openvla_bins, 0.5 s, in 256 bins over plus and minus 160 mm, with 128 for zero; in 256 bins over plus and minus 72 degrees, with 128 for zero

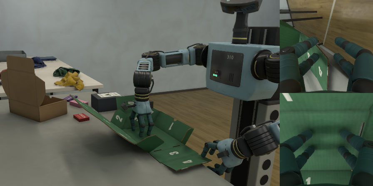R 5 157 1082, -3 97 24, -46 -22 86, 50, tips 18 -33 131, 19 33 131, -19 32 131, -19 -33 131. L 241 228 865, -38 45 81, 28 89 -36, 30, tips 19 23 131, 19 -23 131, -19 -23 131, -19 23 131. Base. Camera 1210, 2 -97 -24

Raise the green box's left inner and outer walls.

128 128 128 128 128 128 114 128 128 128 128 128 128 128 128 128 128 127 128 115 51 138 128 128 128 69 128 128 128 128 128 128 128 128 128 128 128 128 128 128 128
